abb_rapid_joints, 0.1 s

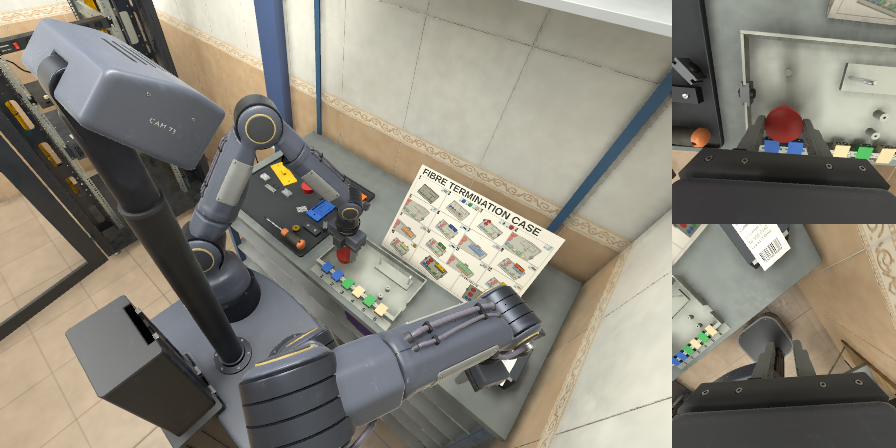R joints 12 -18 -13 114 -23 75 9, 242 -400 251, 0 0 -100, -50 -86 0, 26. L joints -32 44 -6 108 -21 41 47, 399 23 56, -1 1 -100, 2 -100 -1, 52. Torso joints 573. Base. Camera -74 -364 902, 48 44 -76, 69 -72 2
T_ROB_R: MoveAbsJ [12.4,-18.0,-13.3,114.5,-23.0,75.0,9.2], vmax, fine, tool0;
T_ROB_R: g_MoveTo 25.8;
T_ROB_L: MoveAbsJ [-32.4,43.7,-5.8,107.6,-21.4,40.8,46.9], vmax, fine, tool0;
T_ROB_L: g_MoveTo 52.2;
Set_torso [573.4];
Set_base [0.0,0.0,0.0];

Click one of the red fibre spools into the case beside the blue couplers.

T_ROB_L: MoveAbsJ [-32.3,43.9,-5.8,107.6,-21.4,40.5,46.9], vmax, fine, tool0;
T_ROB_L: g_MoveTo 42.8;
